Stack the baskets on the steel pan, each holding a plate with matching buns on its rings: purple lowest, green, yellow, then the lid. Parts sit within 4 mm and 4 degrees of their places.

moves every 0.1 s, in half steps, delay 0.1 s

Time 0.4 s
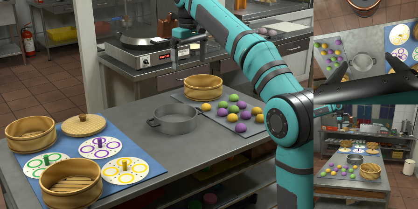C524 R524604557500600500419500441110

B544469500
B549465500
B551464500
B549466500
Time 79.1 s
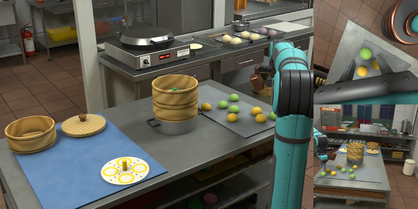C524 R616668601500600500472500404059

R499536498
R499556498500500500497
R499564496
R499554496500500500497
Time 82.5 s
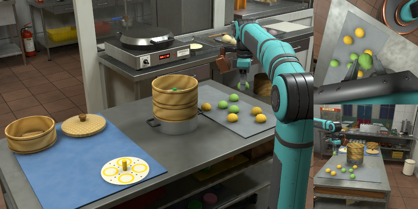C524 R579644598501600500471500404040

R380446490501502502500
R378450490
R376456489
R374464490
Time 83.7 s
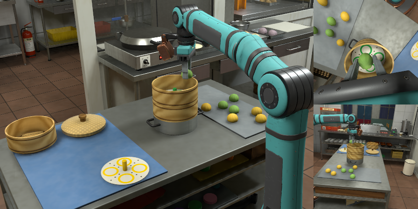C524 R525629595500600500470500405040

hold
R499524498
R499550498
R499578498
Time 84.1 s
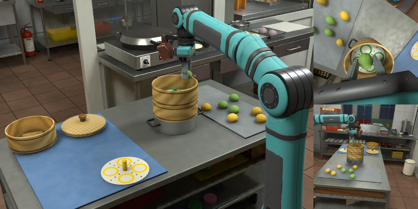C524 R525631595500600500470500405040

R501586497
R501580497
R501564497
R501544497
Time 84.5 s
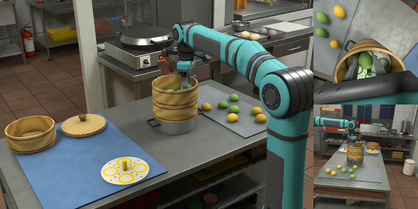C524 R525647595500600500470500405040

R501526497500500500514
R501512497
hold
hold
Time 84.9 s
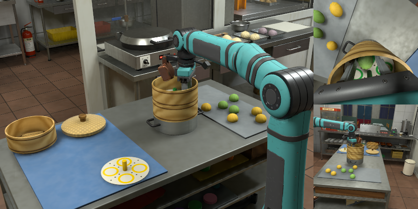C524 R525651595500600500470500405054

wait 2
R499470498
R501440497
R501404497
R508390499500500500505
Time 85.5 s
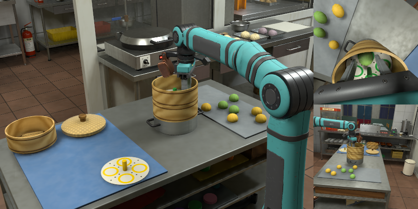C524 R525645595500600500470500405054

R526398509
R551424522
R580466535
R602504545
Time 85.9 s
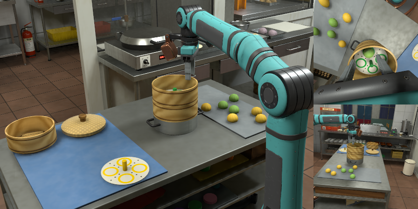C524 R530629597500600500470500405059

R610540549
R607564548
R600582544
R594590539
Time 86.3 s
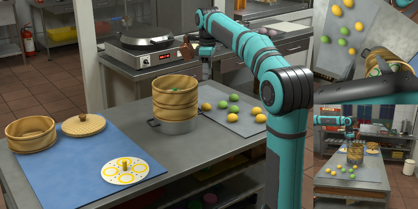C524 R550638607499600499470499405059

R590596539
R587596537
R587596537
R585592538
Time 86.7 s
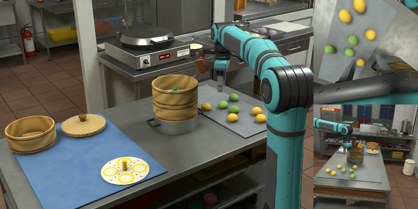C524 R564653613499600499470499405059

R575578533
R561562527
R538534513
R518514505
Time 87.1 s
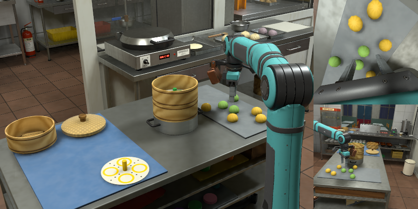C524 R577667620500600499470499405059

hold
hold
hold
R499516498500500500497
R499538496500500500496
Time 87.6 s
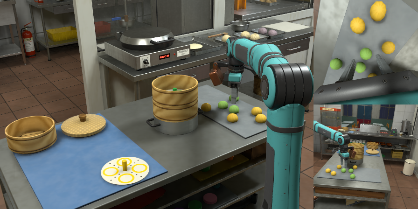C524 R578667620500600500470500405059

R499558496
R499564496502500499497
R499552498
R499536498500500500497
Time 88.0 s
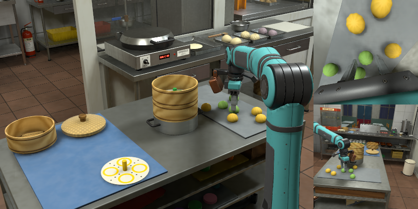C524 R578677620500600500470500405052

R499518498
R499506498500500500497
hold
R499496496502500499497
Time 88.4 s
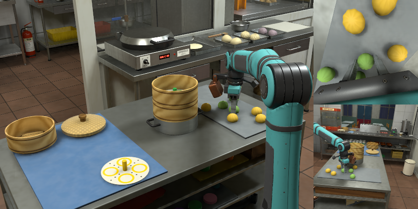C524 R578681620500600500470500405046

hold
hold
hold
R499498498500500500497
R499498498500500500496
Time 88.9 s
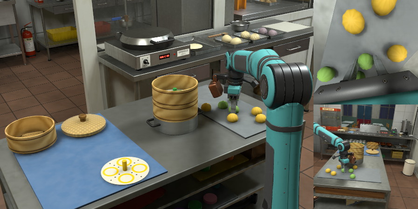C524 R578681620500600500470500405043

hold
hold
hold
R501470497
R499440496
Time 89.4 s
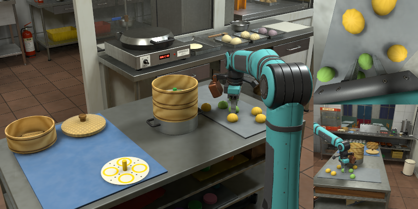C524 R578681620500600500470500405040

R487406493
R470390491
R450382487
R434384483
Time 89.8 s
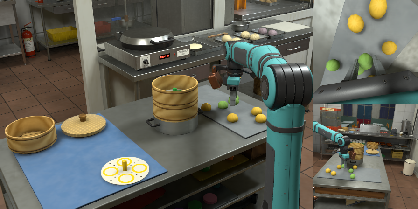C524 R576668619500600500470500405040

R422388481
R417392478
R411396478
R406402475
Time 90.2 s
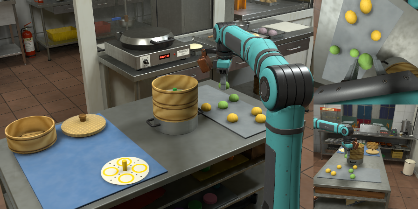C524 R564649617501600500470500405040

R397412474
R392422471
R383438470
R377456470
